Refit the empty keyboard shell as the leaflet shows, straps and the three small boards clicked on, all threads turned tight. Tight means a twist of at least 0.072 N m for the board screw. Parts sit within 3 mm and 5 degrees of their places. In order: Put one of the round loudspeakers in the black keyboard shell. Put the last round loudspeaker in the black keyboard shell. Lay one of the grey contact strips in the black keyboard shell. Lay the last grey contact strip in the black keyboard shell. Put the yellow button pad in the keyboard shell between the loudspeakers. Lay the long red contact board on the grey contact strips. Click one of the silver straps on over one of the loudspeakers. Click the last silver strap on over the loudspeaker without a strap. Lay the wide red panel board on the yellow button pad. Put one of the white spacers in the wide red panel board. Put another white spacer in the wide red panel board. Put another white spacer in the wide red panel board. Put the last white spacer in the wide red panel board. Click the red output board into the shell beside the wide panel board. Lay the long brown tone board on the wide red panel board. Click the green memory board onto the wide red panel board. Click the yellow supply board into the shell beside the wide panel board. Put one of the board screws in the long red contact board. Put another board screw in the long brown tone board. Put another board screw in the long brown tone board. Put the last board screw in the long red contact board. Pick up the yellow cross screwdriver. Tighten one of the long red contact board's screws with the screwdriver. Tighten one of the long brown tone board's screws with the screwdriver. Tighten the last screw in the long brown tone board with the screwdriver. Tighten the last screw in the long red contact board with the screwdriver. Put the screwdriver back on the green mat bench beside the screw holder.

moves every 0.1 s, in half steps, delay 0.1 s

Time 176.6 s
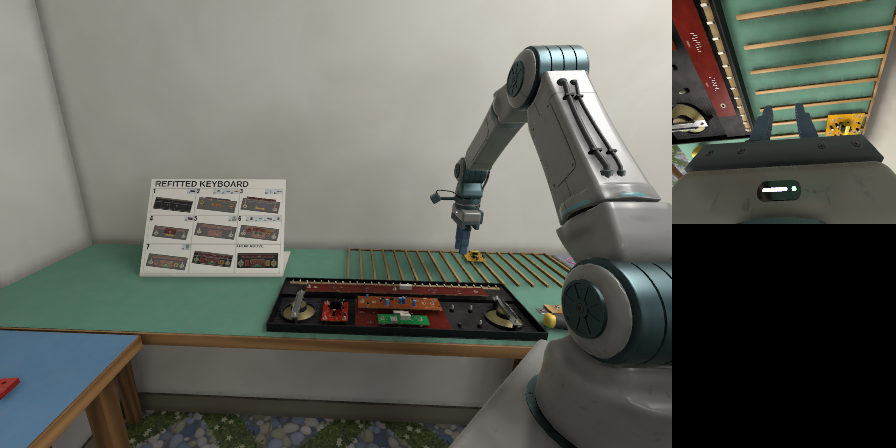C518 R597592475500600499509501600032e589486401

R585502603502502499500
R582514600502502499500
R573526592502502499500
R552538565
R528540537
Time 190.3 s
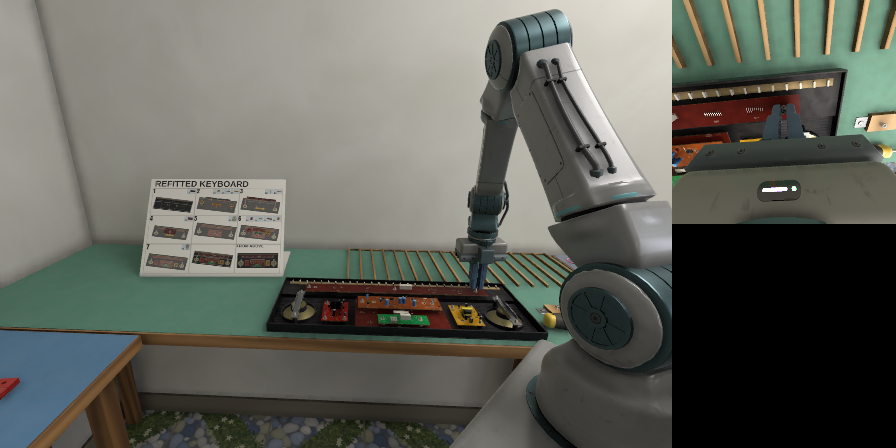C518 R593604438505600501600495494008e572475387

hold
hold
R500502492
R500490492
R501478496
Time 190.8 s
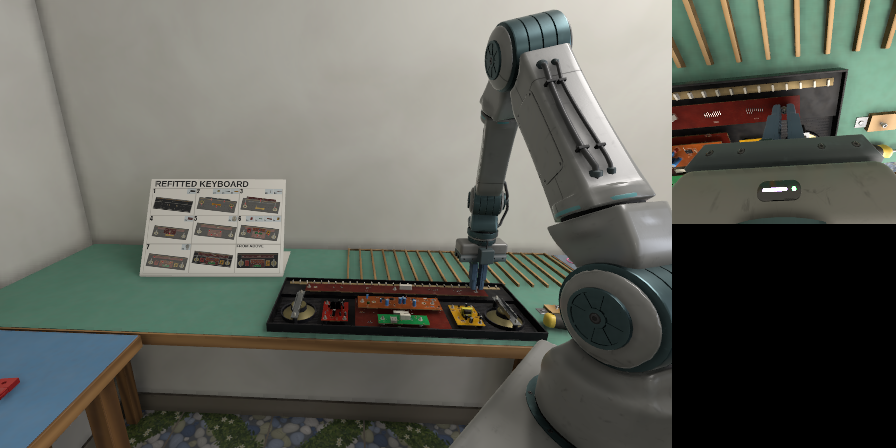C518 R593604438505600500600495494008e571474387

R500470500
R500478500
hold
hold
hold
R501504502513500500500
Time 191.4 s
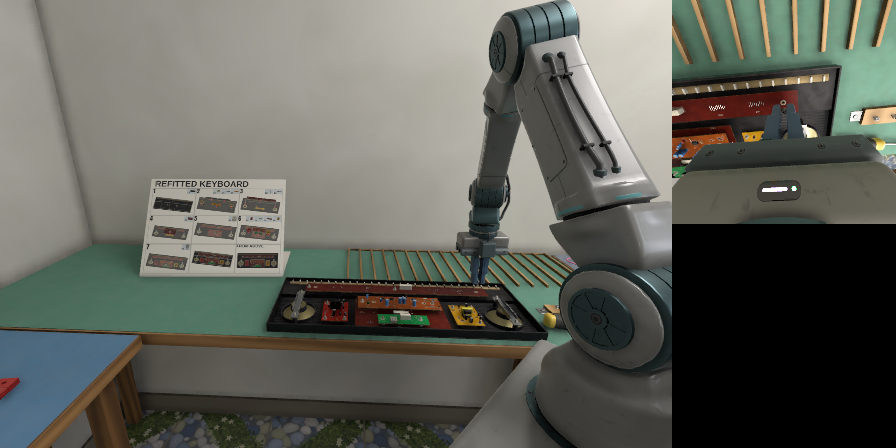C518 R593600437505600500600495495008e571472384

R501508502525500500500
R500508500534500502500
R500508500539500503500
R500508500536500501500
R502506499532500501500
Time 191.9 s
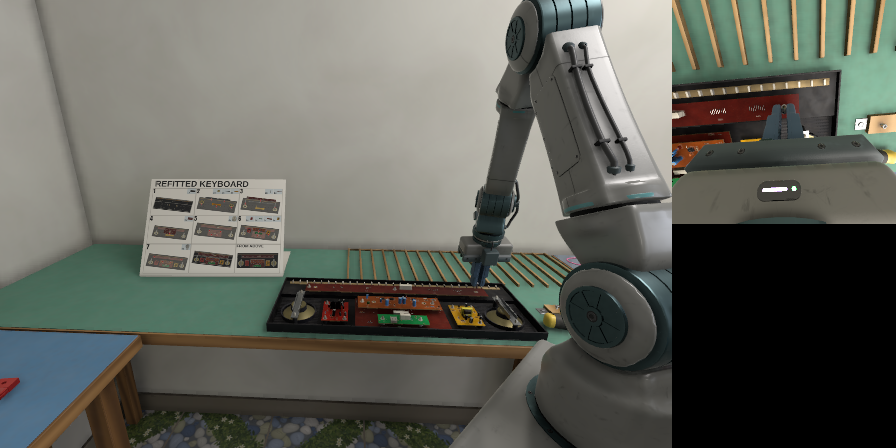C518 R593602438504597524600497494008e581468379

R500504500521500500500
hold
hold
hold
hold
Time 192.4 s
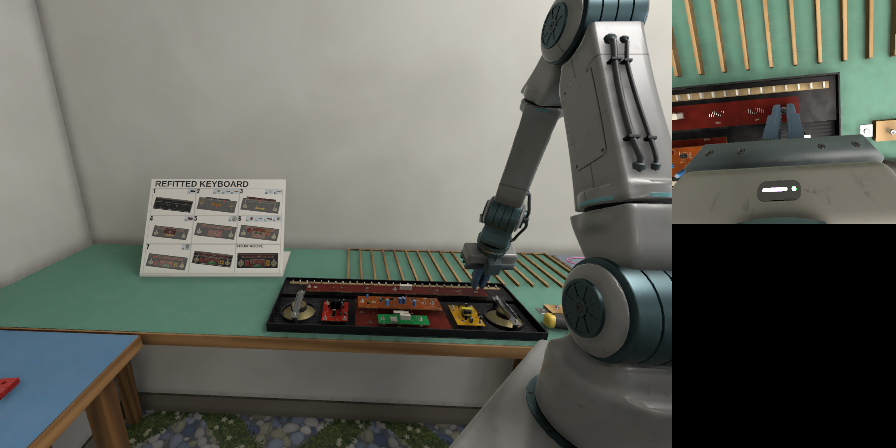C518 R593603438504593536600498493008e588468378

R500506500
R499512498
R499514498
R500510500
R500506500
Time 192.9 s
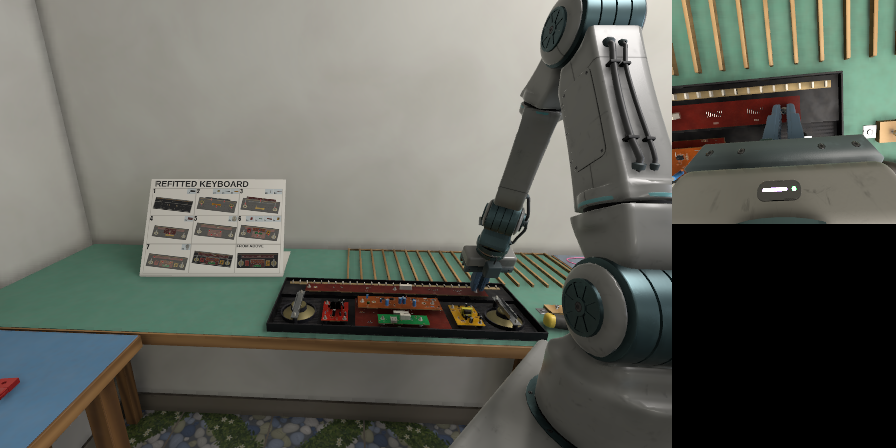C518 R593605437504593535600498493008e589469380

hold
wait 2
R500502500
R500504500
R500504500
hold
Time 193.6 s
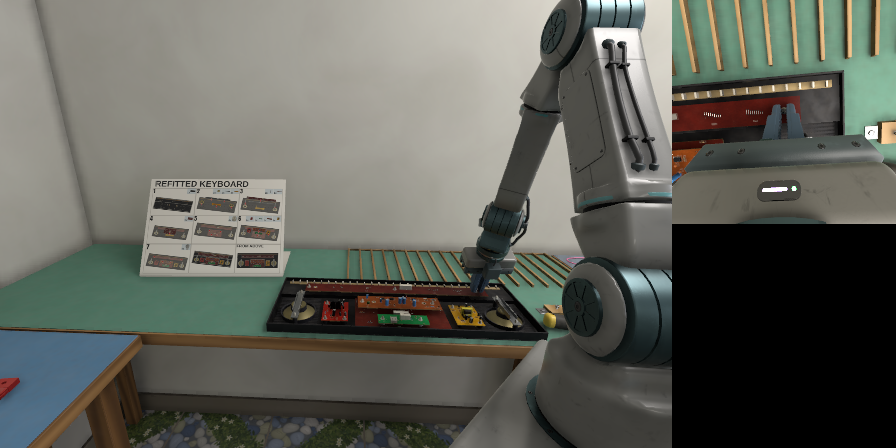C518 R593606437504593535600498493008e589469381

hold
R500500500500500500510
R500500500500500500507
hold
hold
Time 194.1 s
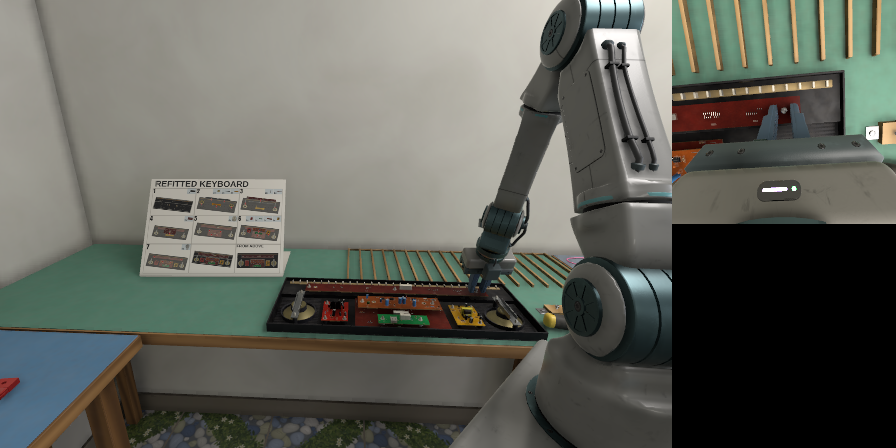C518 R593606437504593535600498493015e589469381

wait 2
R502480499
R510460497497500499500
R538444488494496500500
R573448479487490500506
R609464472482486502500
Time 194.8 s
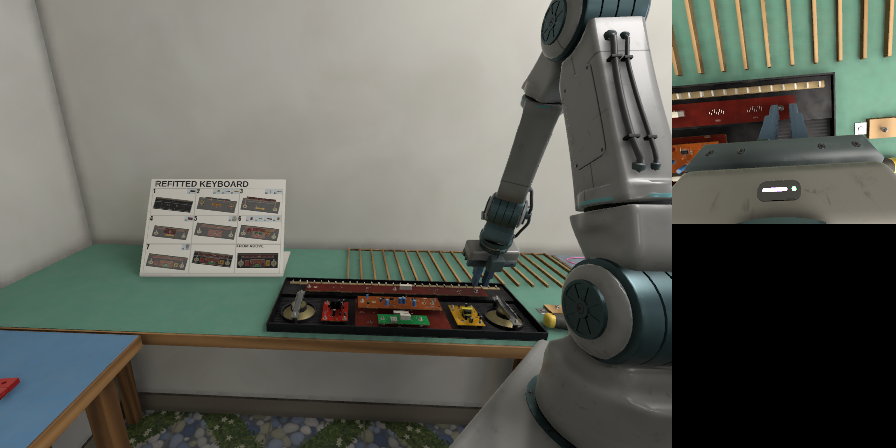C518 R597598436504594533600498495015e588464373

R620482469479484500500
R626496467477484501500
R628500466477484499500
R628504466479484498500
R624506467479486498500
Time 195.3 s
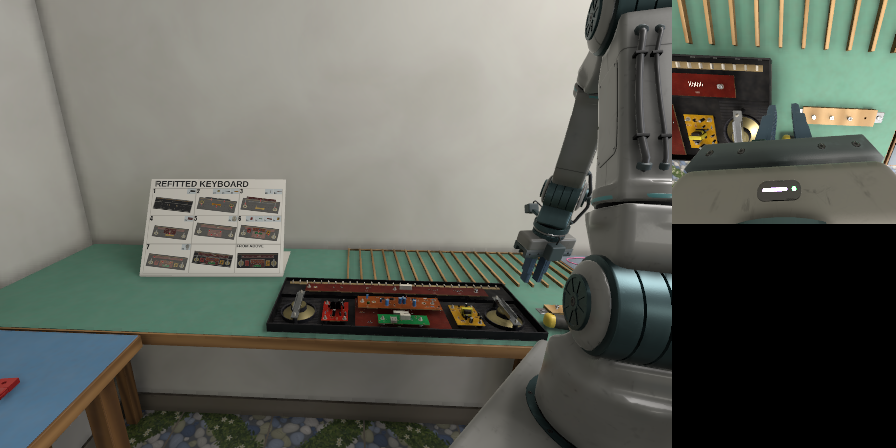C518 R628594428499599515600499510021e602466373

R618518467480486498500
R607528473482486497500
R576538480486490496500
R543538489
R513526496497498499500
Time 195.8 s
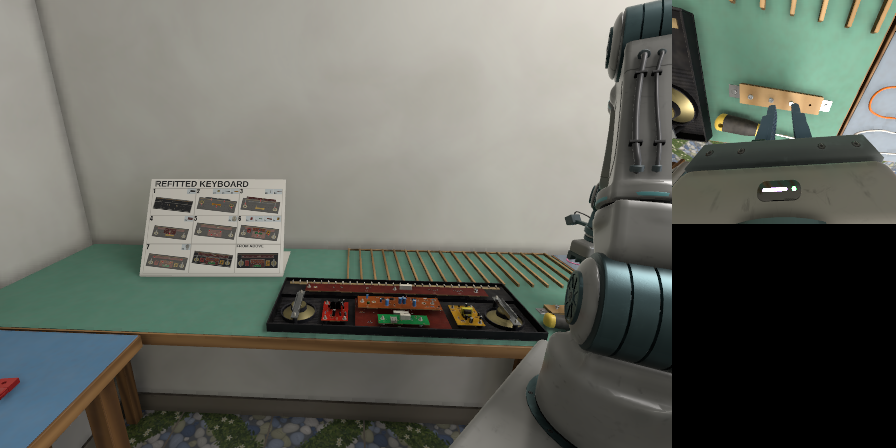C518 R652601421499600500598501520021e613474381

hold
hold
hold
R500500500
R500502500
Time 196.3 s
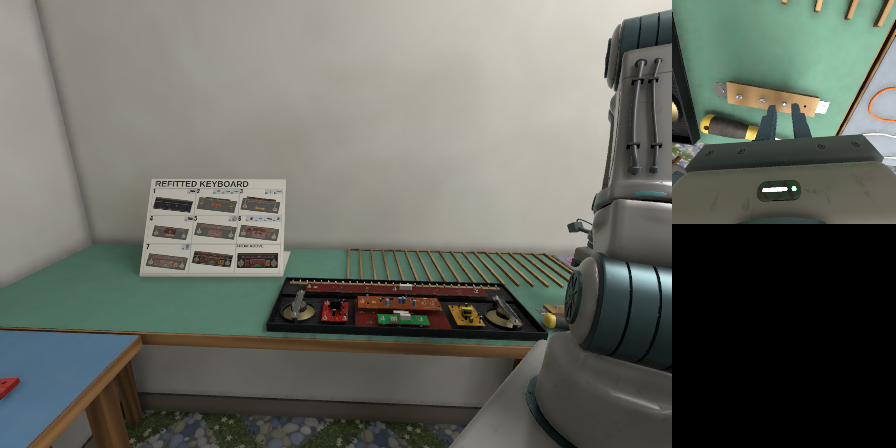C518 R653603421500600500598500521021e614475381

R500512500
R500522500
R500526500
R500524500
R500514500
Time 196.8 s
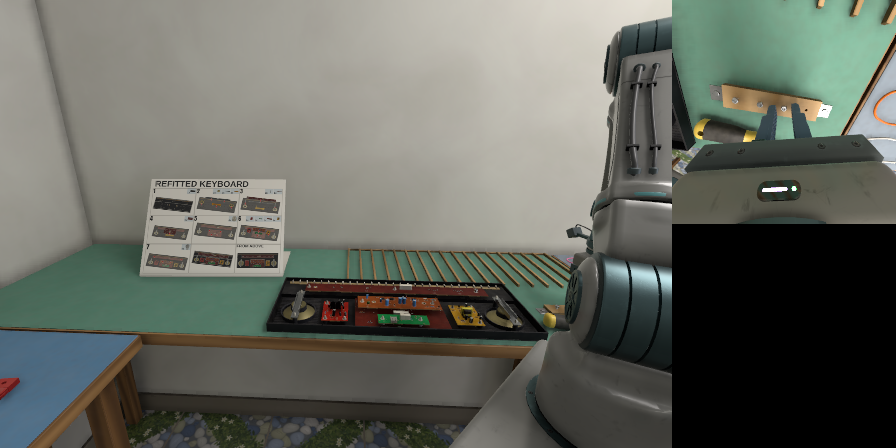C518 R653608421500600500598500521021e616477383

hold
R500500500
R500500500500500500479
hold
hold
hold
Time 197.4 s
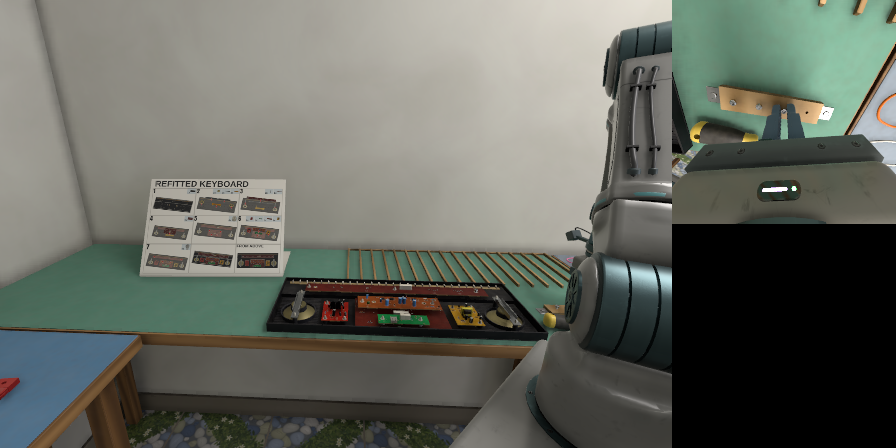C518 R653608421500600500598500521008e616478384

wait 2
R500478500
R496454499e474476483
R475426500500494500500
R447416498500488500500
R413430498500482500500
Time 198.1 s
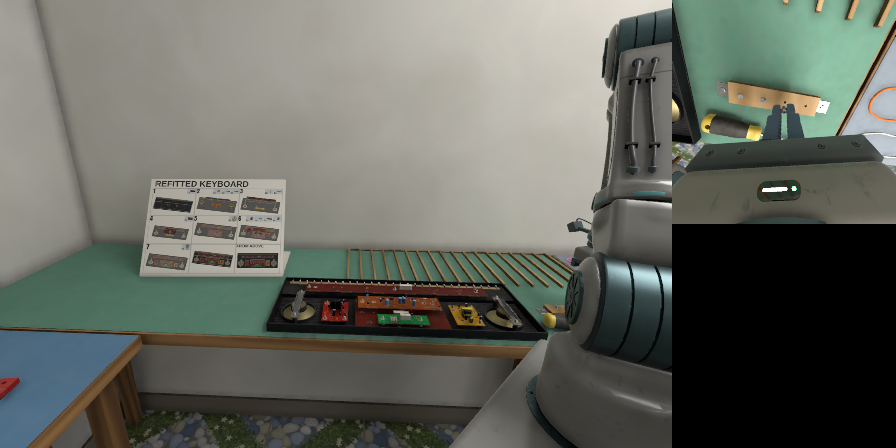C518 R651598421500600500597500523008e608470377

R388456497500476500500
R372482500498472501500
R368494501498470501500
R366500500500470500500
R366502500500470500500
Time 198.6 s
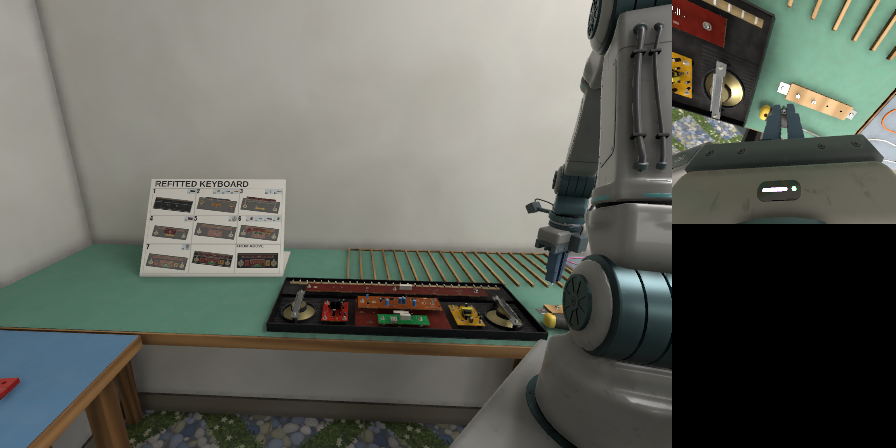C518 R622590421500600500590500544008e594463369

R366500500500470500500
R368500500498470501500
R368500500501470502500
R365502498501470502500
R366502500501470502500
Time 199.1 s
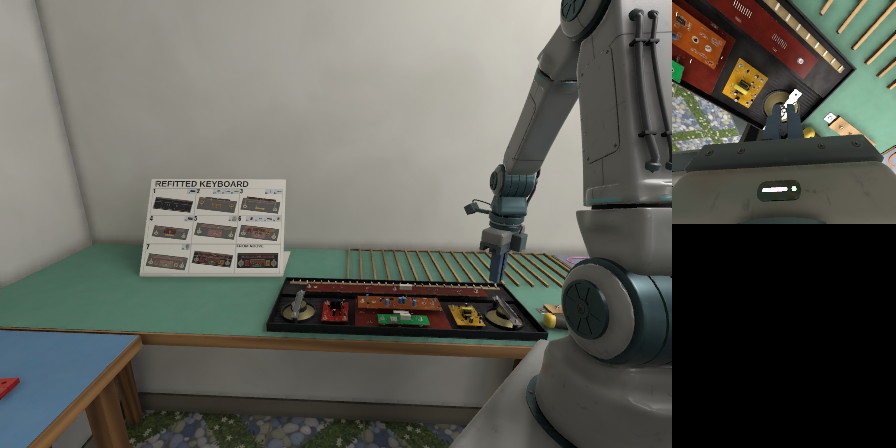C518 R588590421500600500575500566008e583461366

R368504500498470501500
R376514499500472500500
R389526499500474500500
R423536501501482502500
R459540502
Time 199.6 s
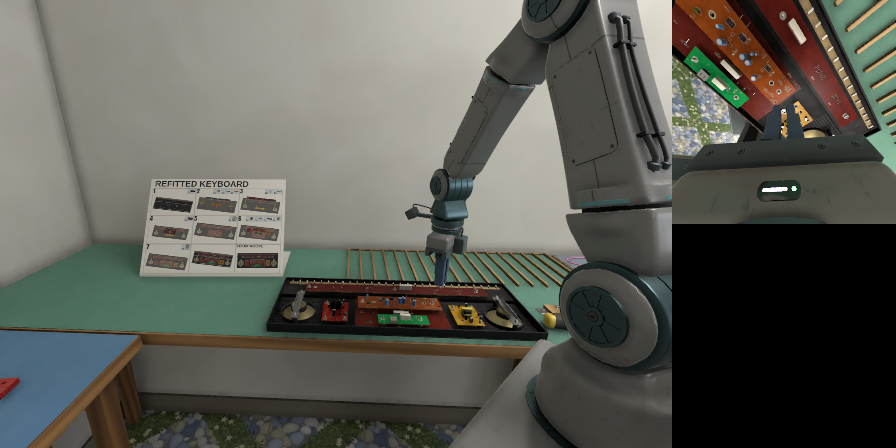C518 R557594421501600500557500582008e572464371

R488530502501498502500
hold
hold
hold
hold
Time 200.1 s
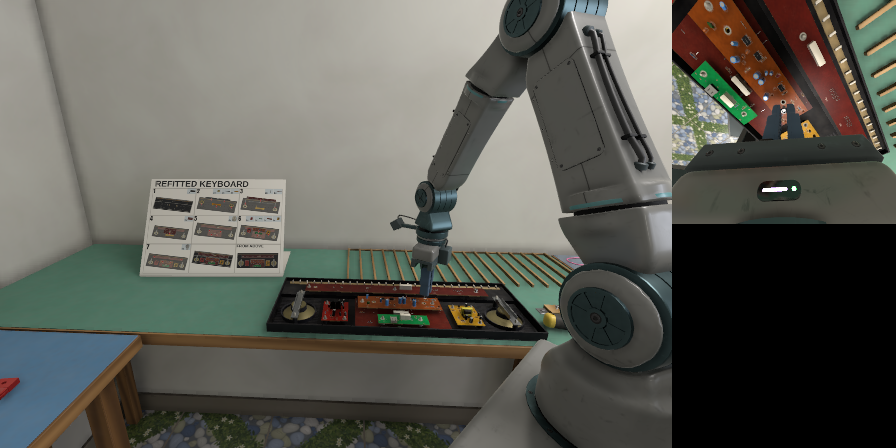C518 R555598421500600500555500583008e571466374

R497510499
R497522499
R497526499
R498522501
R500518500
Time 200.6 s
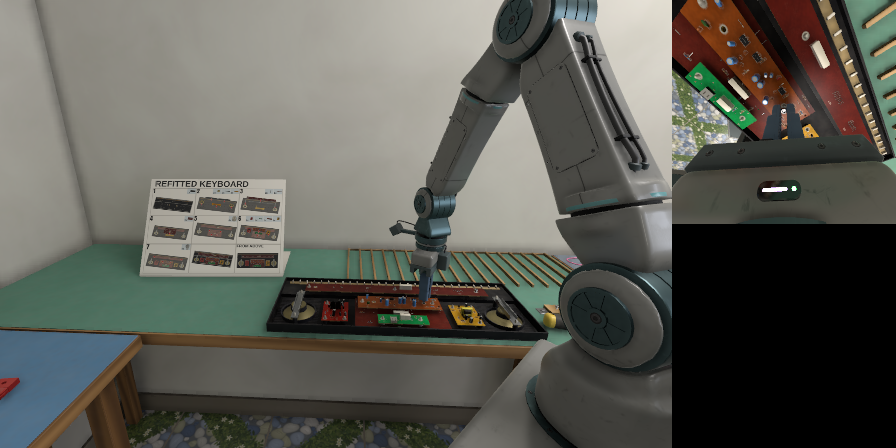C518 R554603421500600500555500583008e569468377

R501516502
R500510500
R498502501500500500500
hold
hold
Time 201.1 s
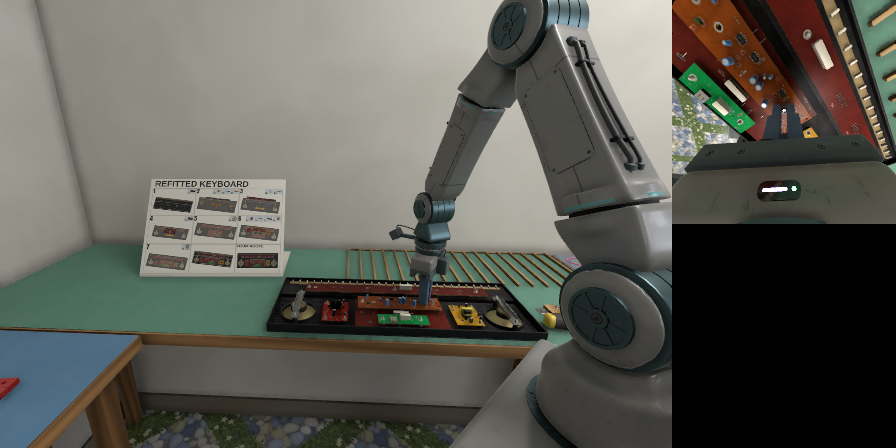C518 R554605421500600499555500583008e569469379

R498502501500500500510
R498502501500500500507
R500502500
hold
hold
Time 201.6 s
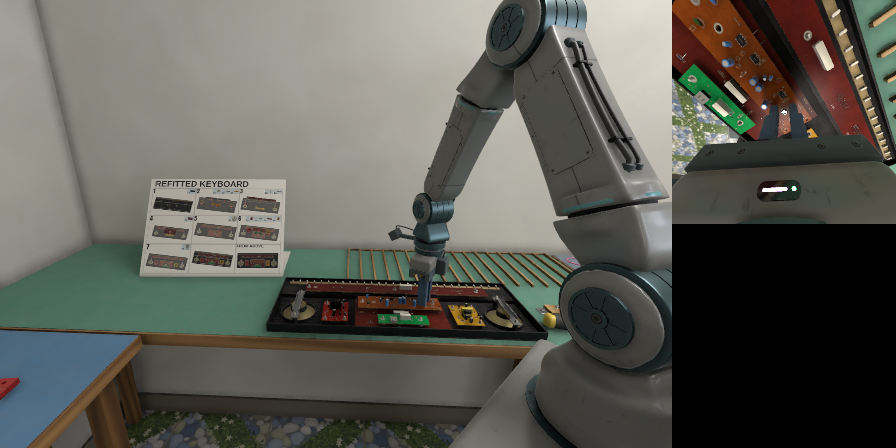C518 R554605421500600499555500583015e569469379

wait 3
R500478500
R508458500500498500500
R542444501500492500500
R582450501500486500500
R614466502500482500500
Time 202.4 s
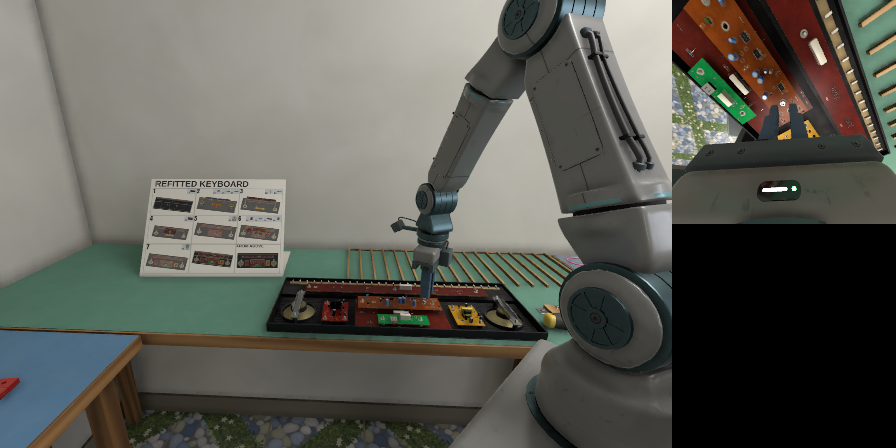C518 R559597421500600499552500585015e575464372

R628482500500480500506
R632494500500478500500
R635498502499478498500
R635500502499478498500
R634500500499478498500
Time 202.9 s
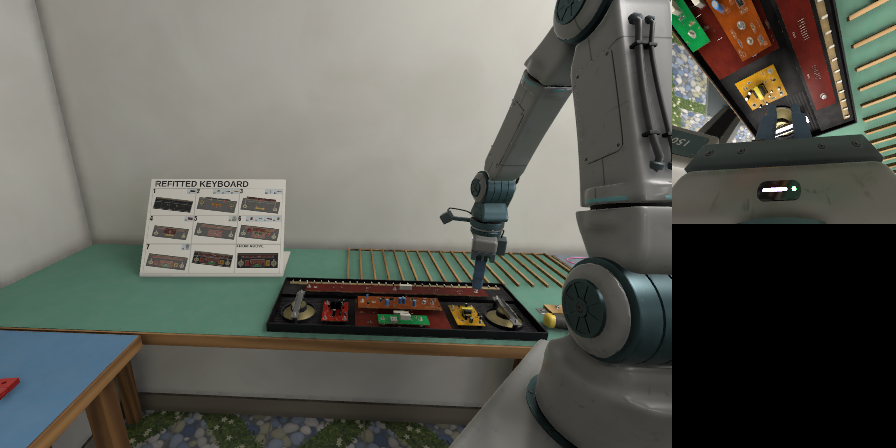C518 R591593421500600500536500593021e590463369

R634500500500476500500
R634500500500476500500
R633502502501478497500
R630506501499478498500
R622518502499478498500
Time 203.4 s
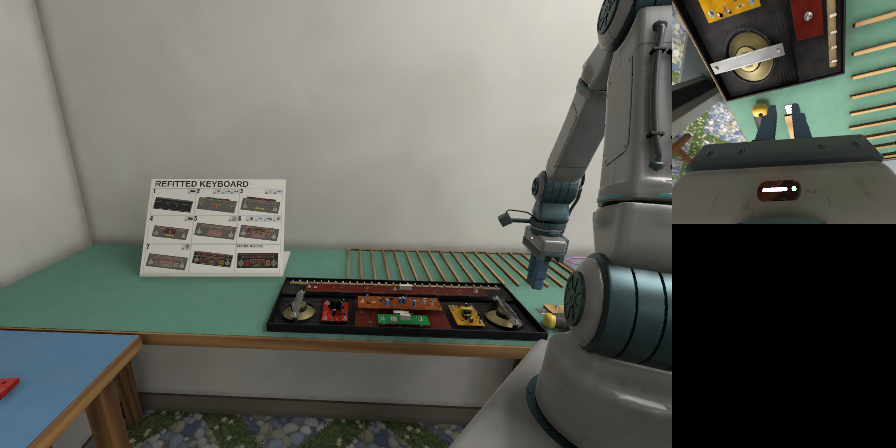C518 R624594421500600500518500598021e605466370

R611532501500482500500
R576542501502488499500
R542542499501494497500
R513528500499496498500
hold
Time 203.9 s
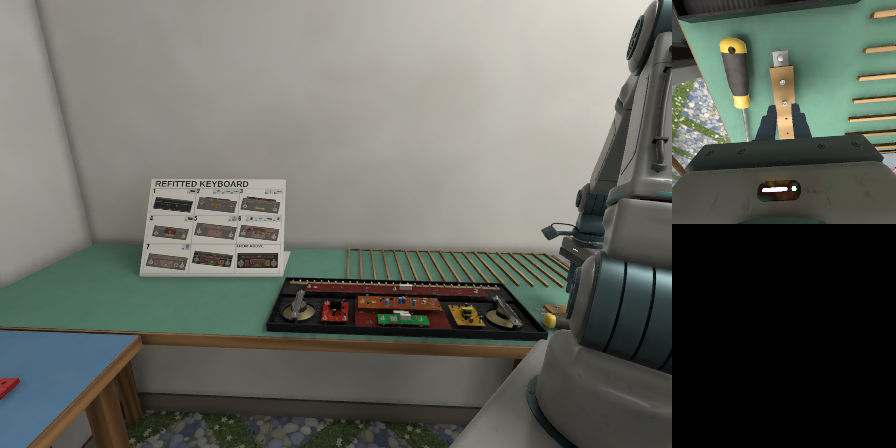C518 R644602421500600500506500600021e617473376

hold
hold
hold
hold
R498512501
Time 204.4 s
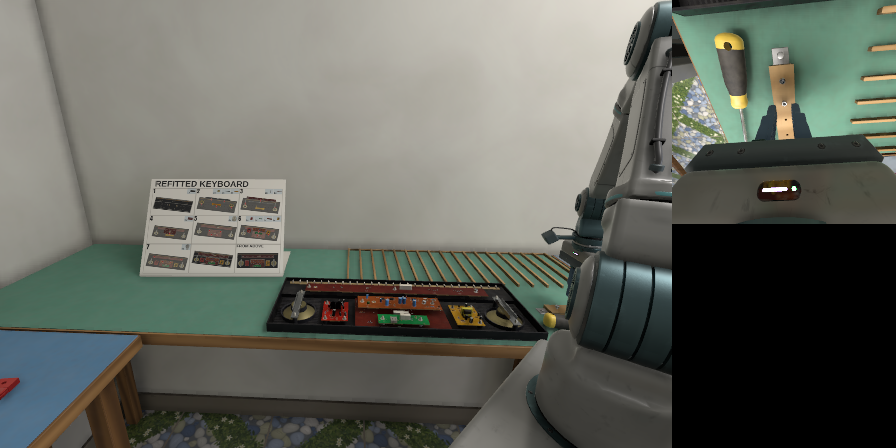C518 R644603421500600499505501600021e617473376

R498522501
R498530501
R500526500
R500516500502500499500
hold
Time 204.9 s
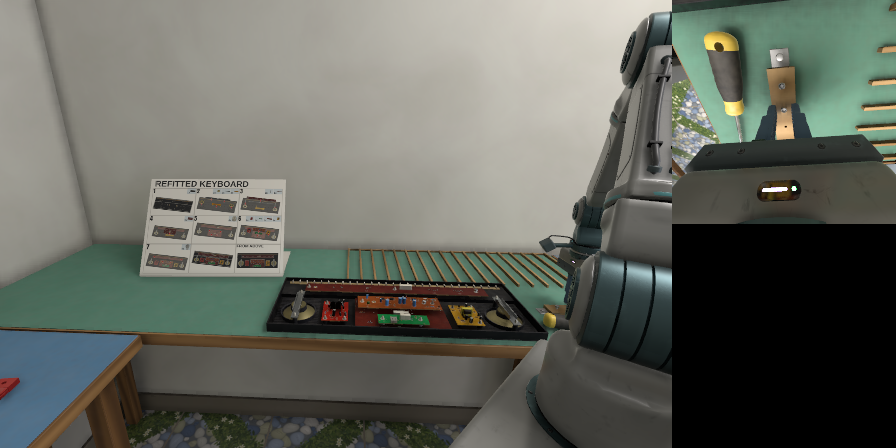C518 R644608421500600500505500600021e619475379

hold
R500498500500500500479
hold
R500500500
hold
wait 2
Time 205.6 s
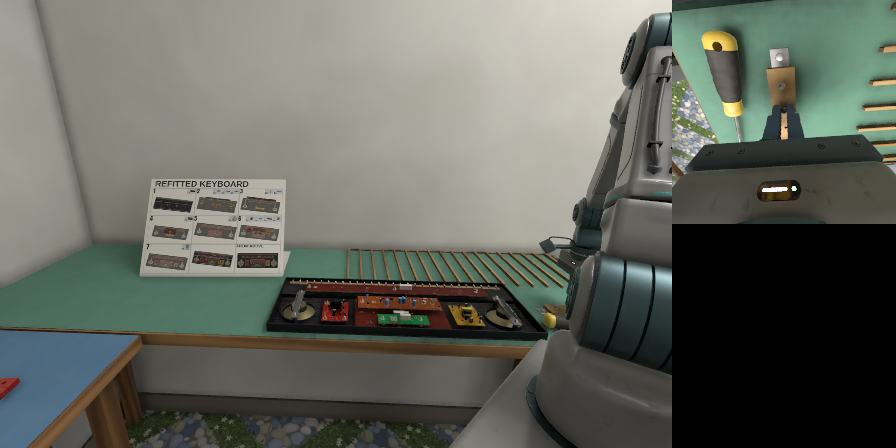C518 R644608421500600500505500600008e619475379

R498476501
R494450500
R472422498
R443412499
R406428500500498500500
R379456500500496500500
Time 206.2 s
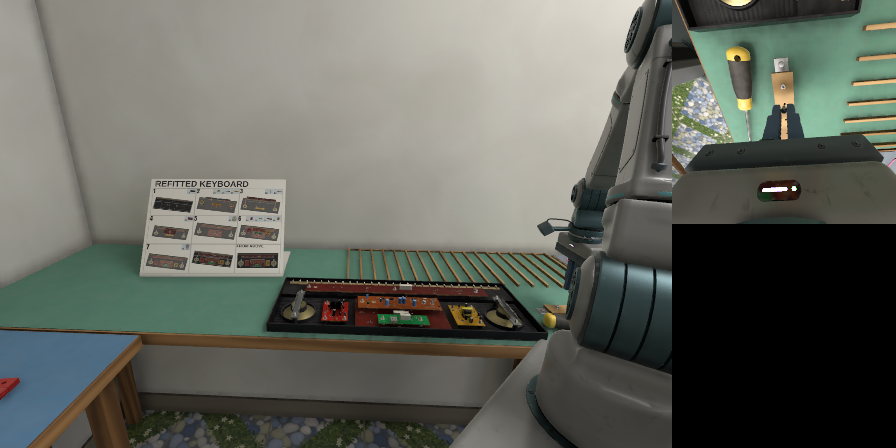C518 R637593422500600501505499600008e608466369

R364484501
R360496502498496501500
R358502501
R358502501501496502500
R358500501501496502500
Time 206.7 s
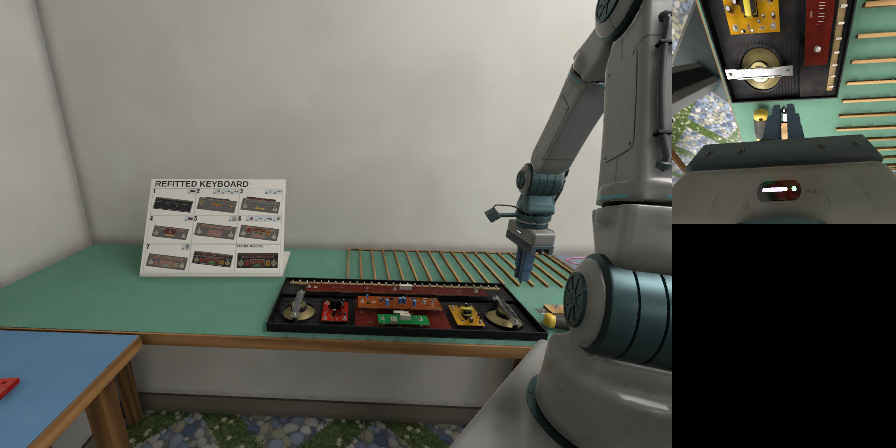C518 R603589422501600500502500600008e593462366

R358500503501496502500
R358500503
R358500501500496500500
R360500500500496500500
R360500500501496502500
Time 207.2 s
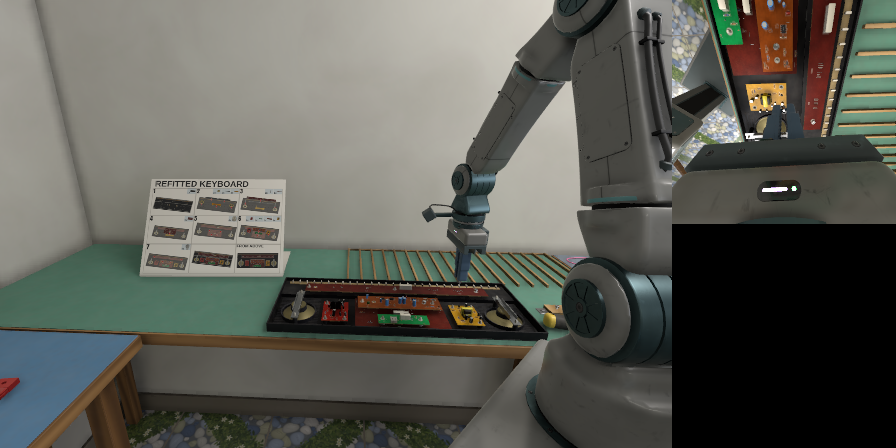C518 R567589422501600500499500600008e580462368

R360500502501496502500
R362504501
R366514500500496500500
R380526500
R416540501501498502500
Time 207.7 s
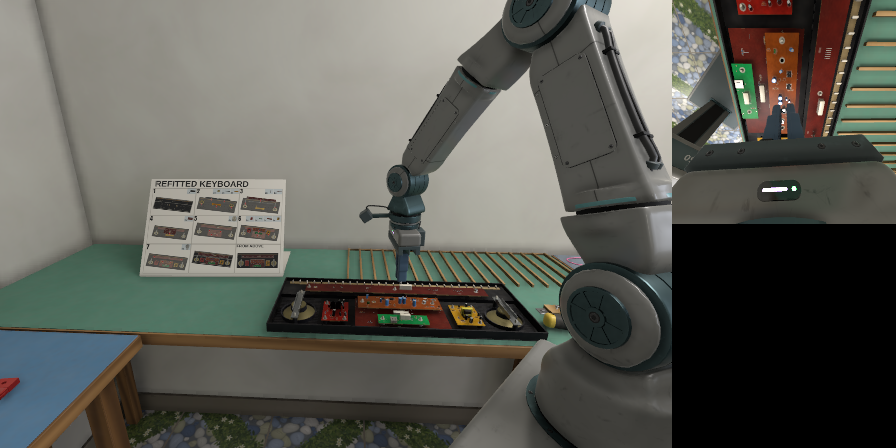C518 R533591423501600500496500600008e566468375

R456546501
R485532500
hold
hold
hold
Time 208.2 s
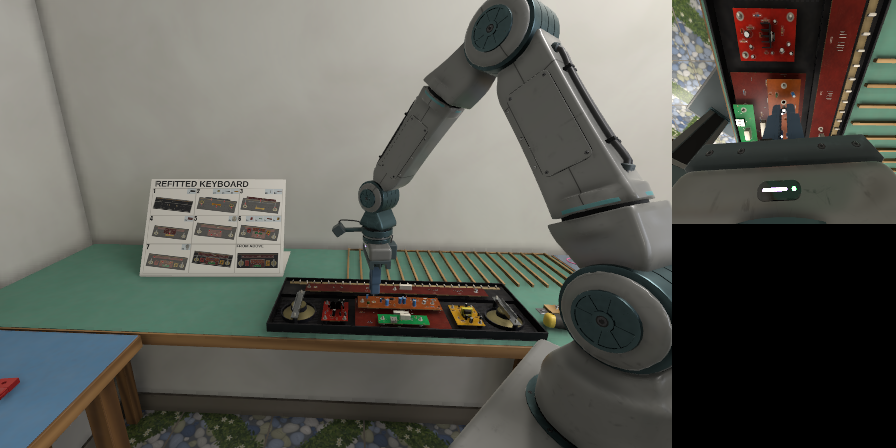C518 R524598423500600500495500600008e561471379

hold
R500512500499500498500
R498522501499500496500
R498528501
R499522503
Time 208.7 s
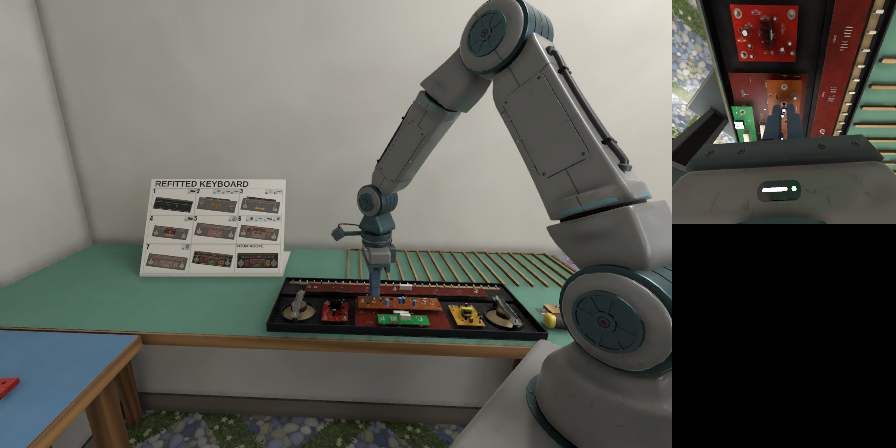C518 R524602423502600500495500600008e559473381

R501518502
R501514502
R500510500
hold
hold
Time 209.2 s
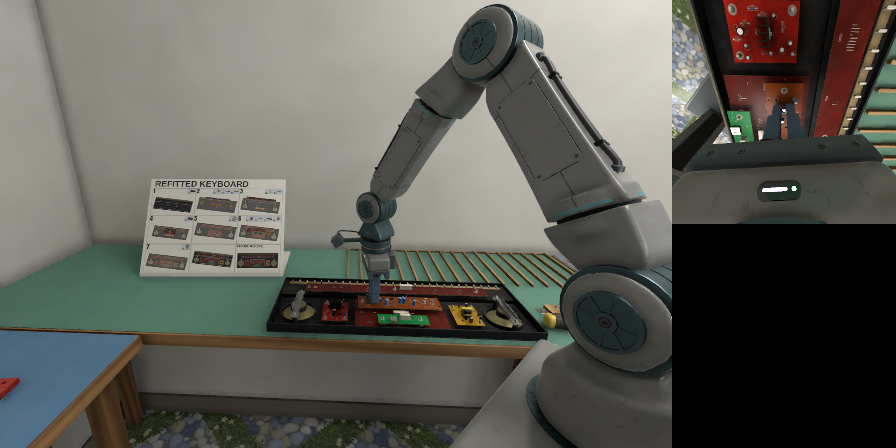C518 R524605423502600500496500600008e558475383

R498504501500500500510
R498504501500500500507
hold
hold
hold
hold
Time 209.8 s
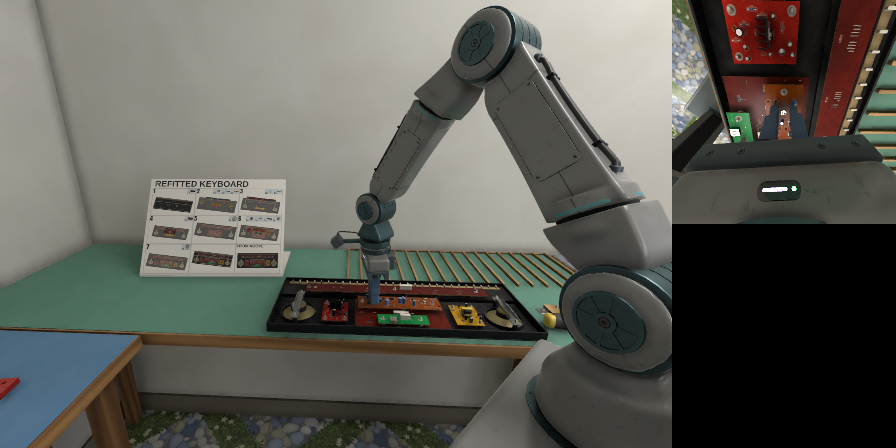C518 R524605423502600500496500600015e558475383

hold
R502476499
R510452499
R548438500500504500500
R590444501498508501500
R624464501498512501500
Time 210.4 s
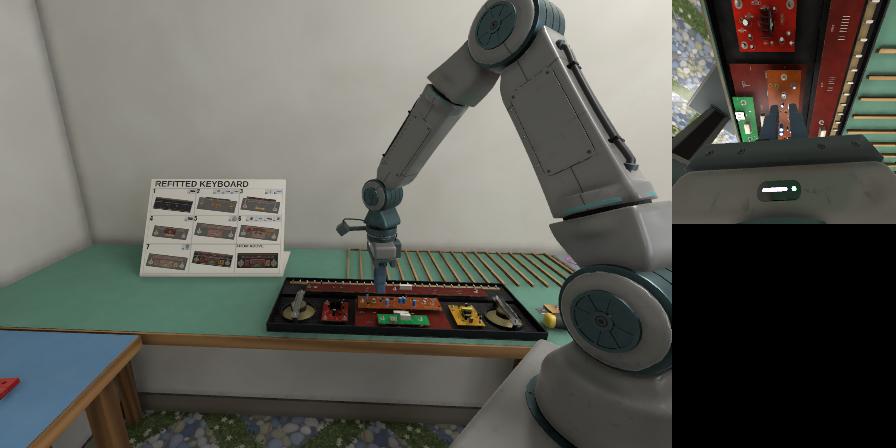C518 R532595423502600499498501600015e566468377

R638482499500514500506
R642496497500514500500
R643498501500514500500
R643500501500512500500
R642500499500512500500
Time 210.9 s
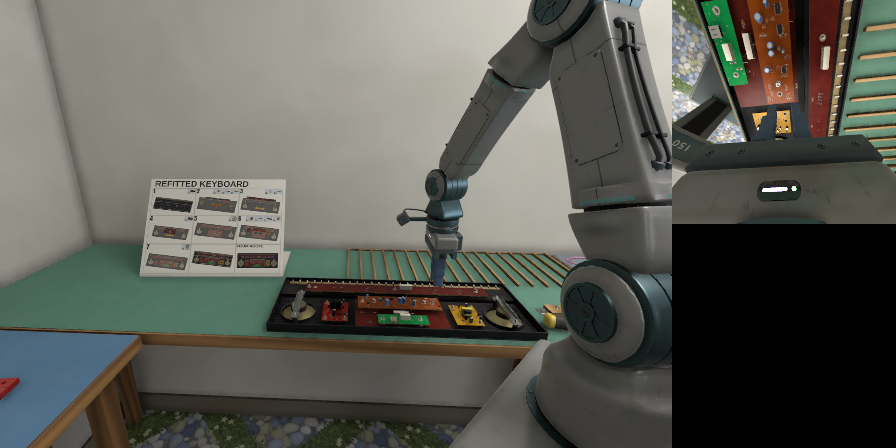C518 R568592423501600499510500600021e581463371

R644500499500514500500
R643500501500514500500
R642502499500514500500
R642500499500512500500
R642500499499512498500
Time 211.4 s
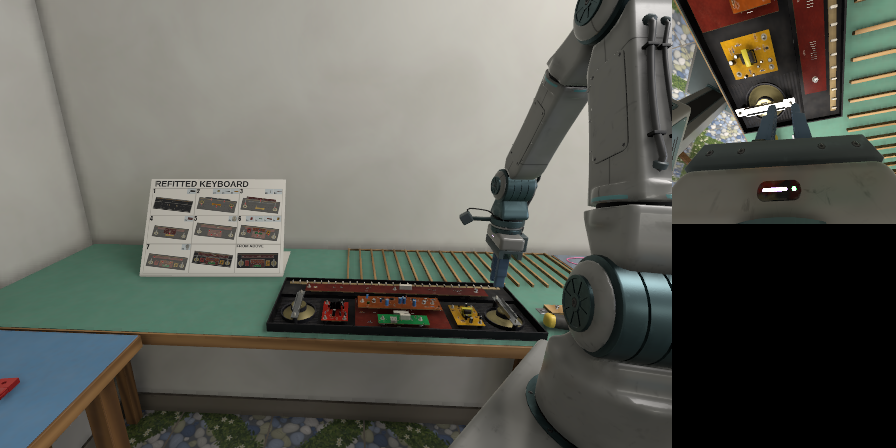C518 R603593422500600500521501598021e595463369

R640504500501512497500
R632520500502512499500
R620536500500512500500
R582548501500508500500
R544548501499504498500
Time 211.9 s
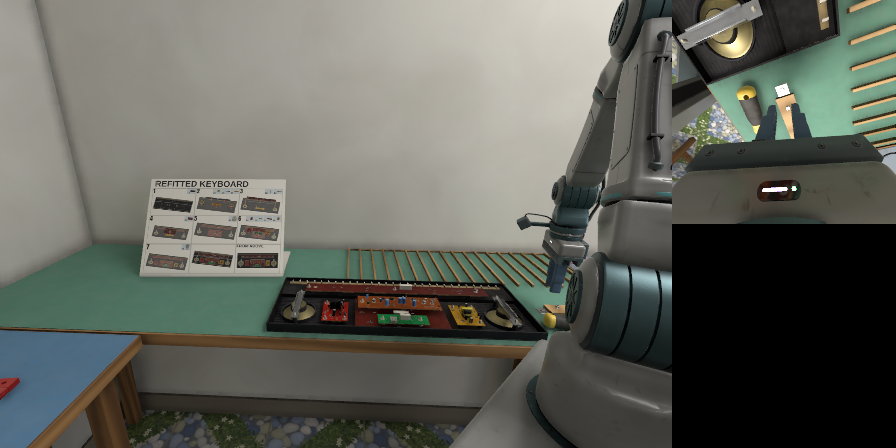C518 R634599422499600500530500595021e610469374

R515532500
hold
hold
hold
hold
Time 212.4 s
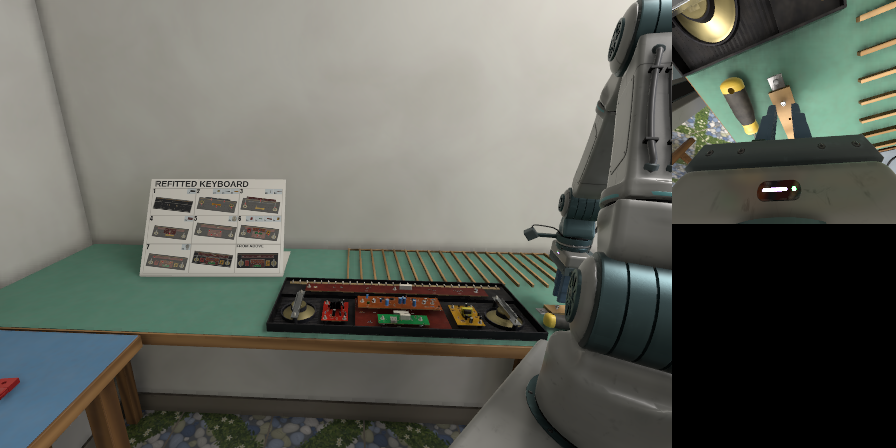C518 R636603422500600500531500595021e612471377

R497512499
R496522499
R497528499
R500524500
R500516500
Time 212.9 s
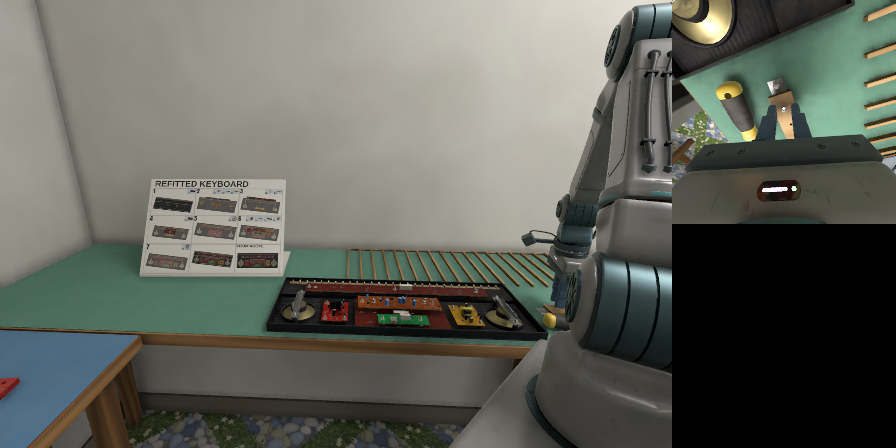C518 R635607422500600500531500595021e613473380

hold
hold
R500498500501500502479
hold
hold
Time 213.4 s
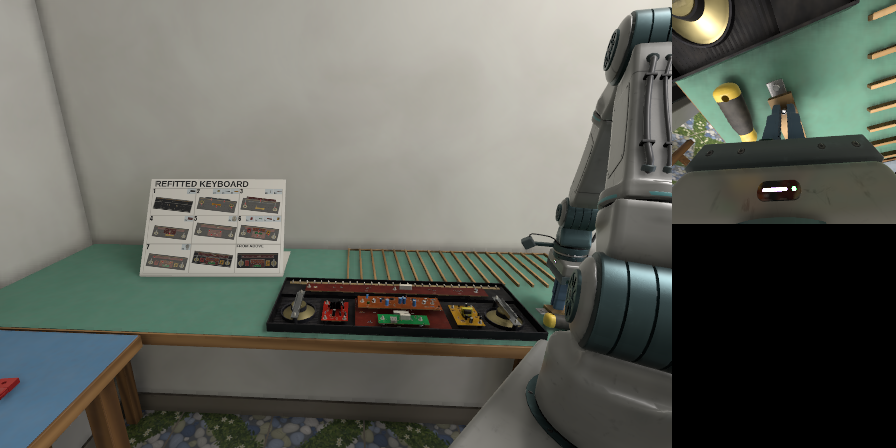C518 R635608422500600500531500595008e614474380

hold
R500500500
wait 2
R500476500
R494450500
R468422504
R437414507500502500500
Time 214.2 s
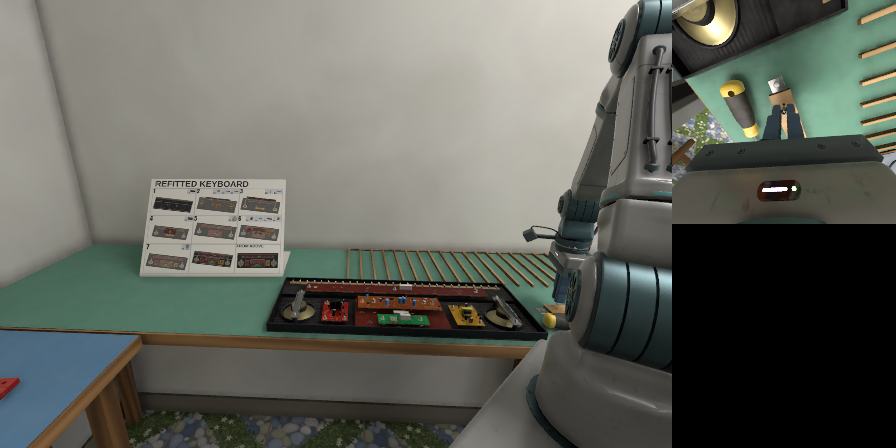C518 R633600422499600500531500595008e610469375

R402428514
R377456516
R364484520500500500500
R360496521500502500500
R359500519
